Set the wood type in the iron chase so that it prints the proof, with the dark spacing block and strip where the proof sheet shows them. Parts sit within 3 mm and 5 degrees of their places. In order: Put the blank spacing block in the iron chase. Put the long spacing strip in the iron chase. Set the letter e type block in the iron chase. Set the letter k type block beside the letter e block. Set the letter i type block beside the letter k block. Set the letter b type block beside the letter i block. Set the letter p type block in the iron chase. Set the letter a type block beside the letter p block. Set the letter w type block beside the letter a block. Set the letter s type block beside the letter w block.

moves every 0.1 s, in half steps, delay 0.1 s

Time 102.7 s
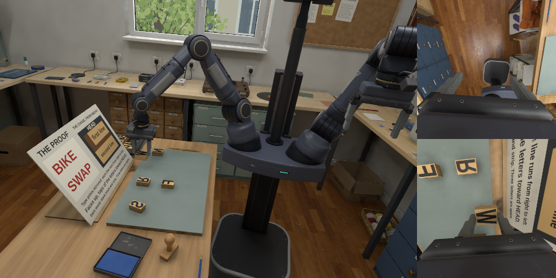C527 R435647490500600500400500506049e487536513 L613568409500600500404500526110e650524476

R480498610
R470498614
R460498613500498500500
R452498603
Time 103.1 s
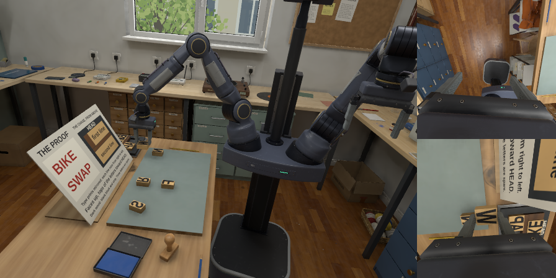C527 R430648513500600500400500505049e487535522 L613568409500600500404500526110e650524476

R440498599
R433500590
R428504585
R433512575501498502500
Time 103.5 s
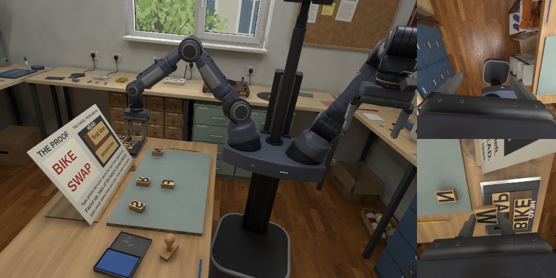C527 R417648533500600500400500505049e480540526 L613568409500600500404500526110e650524476

R455526550
R479534524
R497522507
R501506502
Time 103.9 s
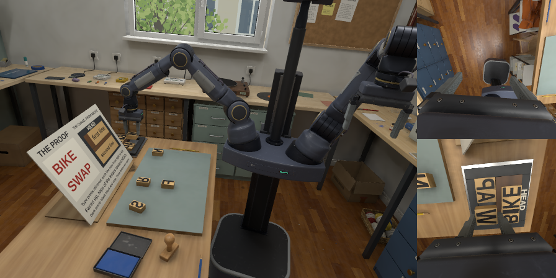C527 R409653542500600500400500504049e472549529 L613568409500600500404500526110e650524476

R503498501
hold
R503500501
R503506501
R503514501
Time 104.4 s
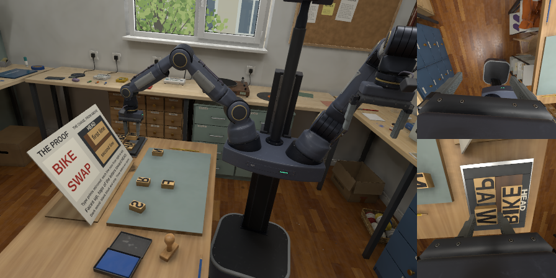C527 R409654542500600500400500504049e472549529 L613568409500600500404500526110e650524476

R504518502
R501516502
R498512501
R496506498
